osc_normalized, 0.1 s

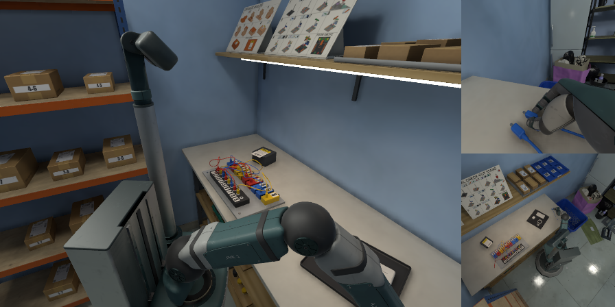R 750 -152 14, 59 38 -71, 51 -86 -3, 3, tips 15 32 124, 16 57 126, 6 44 74. Base. Camera 219 -406 742, -8 89 -45, 100 7 -3

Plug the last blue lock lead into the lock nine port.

[0.000, 0.000, 0.000, 0.000, 0.000, 0.000, 1.00, 0.000, -0.031, 0.011, -0.005, 0.032, 0.015, 0.000, 0.001, -0.007, 0.000, 0.000, 0.000]
